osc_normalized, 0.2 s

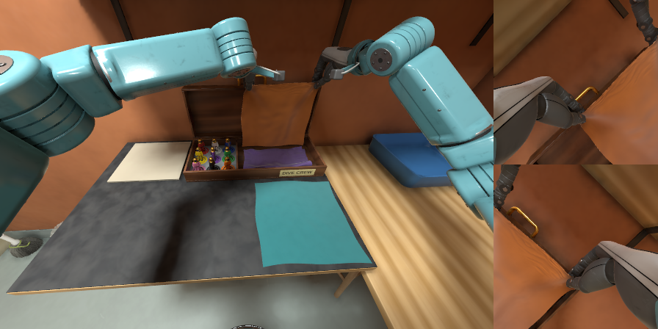R 710 -245 265, 51 8 -85, 85 12 52, 0, tips 15 42 125, 21 52 126, 4 51 126. L 707 -38 266, 52 -7 -85, -84 11 -52, 0, tips 15 -41 125, 23 -49 125, 4 -48 125. Base. Head -3 43. Camera 185 -4 426, 73 -4 -68, -5 -100 0

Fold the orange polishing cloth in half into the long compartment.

[0.004, -0.005, -0.033, 0.000, 0.000, 0.000, 1.00, 0.000, 0.000, 0.000, 0.000, 0.000, 0.000, 0.000, 0.000, 0.000, 0.005, -0.004, -0.032, 0.001, 0.014, 0.000, 1.00, 0.000, 0.000, 0.000, 0.000, 0.000, 0.000, 0.000, 0.000, 0.000, 0.000, 0.000, 0.000, 0.000, 0.000]
